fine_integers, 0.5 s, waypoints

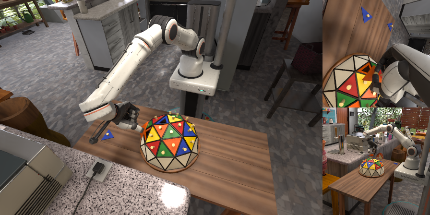R 603 -103 182, -30 63 -71, -57 -72 -40, 0, tips 24 50 154, 26 79 157, 9 64 92, -14 60 82, -31 58 74. Base. Camera 1008 186 789, -65 -29 -70, -36 93 -4
60285,-10278,18159,-23845,6431,6617,47,2419,4971,15441,2618,7938,15669,925,6359,9156,-1406,6029,8153,-3067,5845,7402,0,0,0

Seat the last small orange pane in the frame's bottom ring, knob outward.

58520,-12035,13919,-23261,7587,7438,53,2426,5310,15333,2601,7633,15557,925,6277,9214,-1422,6063,8133,-3017,5843,7395,-7,1,1
